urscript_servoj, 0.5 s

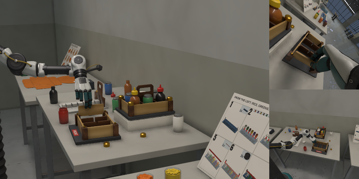R joints 36 36 45 -12 -82 86, 425 -681 961, -1 -6 -100, -29 -96 6, 0, tips 15 39 124, 24 54 125, 6 54 125, -9 40 58, -20 38 57. Torso joints 457. Base. Camera -310 -2244 1431, 53 82 -23, 84 -55 -2
servoj([0.6347, 0.6361, 0.7811, -0.2027, -1.4368, 1.4925])
rq_move(255)
set_thumb([0.015, 0.039, 0.124])
set_index([0.024, 0.054, 0.125])
set_middle([0.006, 0.054, 0.125])
set_ring([-0.009, 0.040, 0.058])
set_little([-0.020, 0.038, 0.057])
set_torso([0.457])
set_base([0.000, 0.000, 0.0000])

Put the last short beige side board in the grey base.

servoj([0.6402, 0.6278, 0.7484, -0.2130, -1.4091, 1.5030])
set_thumb([0.017, 0.058, 0.116])
set_index([0.022, 0.045, 0.121])
set_middle([0.005, 0.044, 0.120])
set_little([-0.019, 0.038, 0.057])
